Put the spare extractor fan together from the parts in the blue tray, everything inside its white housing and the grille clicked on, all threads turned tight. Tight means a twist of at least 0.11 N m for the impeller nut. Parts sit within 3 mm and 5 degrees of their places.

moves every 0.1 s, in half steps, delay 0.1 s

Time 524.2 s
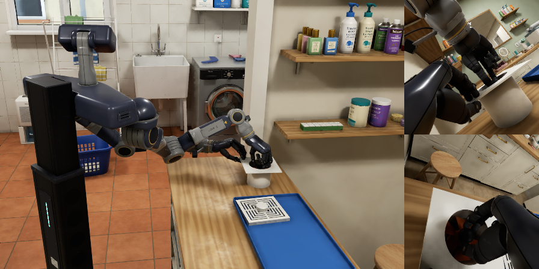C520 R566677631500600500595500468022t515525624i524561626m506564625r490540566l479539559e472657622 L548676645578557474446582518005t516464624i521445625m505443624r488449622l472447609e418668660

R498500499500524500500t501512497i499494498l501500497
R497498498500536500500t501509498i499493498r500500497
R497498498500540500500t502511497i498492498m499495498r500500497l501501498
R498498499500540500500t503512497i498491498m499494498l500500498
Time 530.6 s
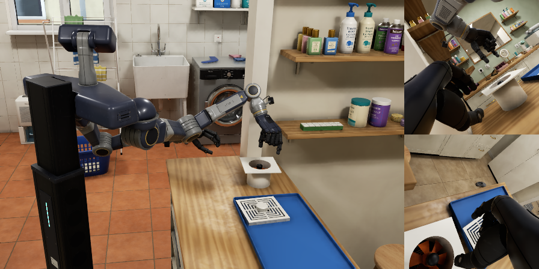C520 R574652620493600493574501432051t515502625i515592627m506544574r490540566l478540559e489635625 L517668655578558475445582518034t515477624i521428626m504428626r488428622l472427609e388675675

R503494462481418507500t501509500i501490500m500500498r500500499l501500499e484530499
R499498464481418504500t501517500i501484500m500500497r500500497l501500497e481528500
R495502463479418503500t500502500i500500499m500500501r500501500l500499501
R491506459478418500500t499498499
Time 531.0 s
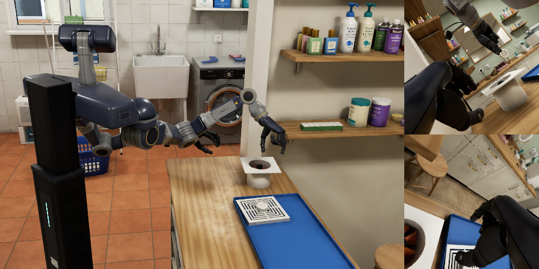C520 R575651611498597476599500489035t516512625i516580626m506544572r490540564l479540557e485642625 L517668655578558475445582518034t515477624i521428626m504428626r488428622l472427609e388675675

R488510456479418496500t499493499i499507499r500500502l500500502
R484512454480418494500r500500501
R481518452482418491500i500499500
R477524447484416488500e510534473
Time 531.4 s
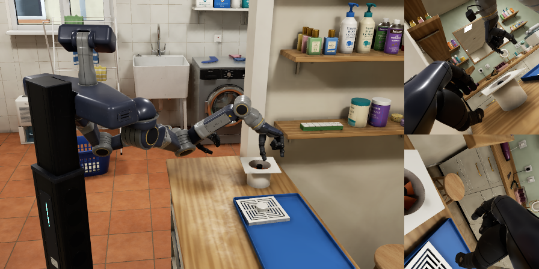C520 R573653601520592466586500550044t515506624i515588625m506544574r490540566l479539560e484650622 L517668655578558474445582518034t515477624i521428626m504428626r488428622l472427609e388675675

R472530439485416486500
R467538434486420484500
R463550429491428485500
R461556428494438487500e527536443
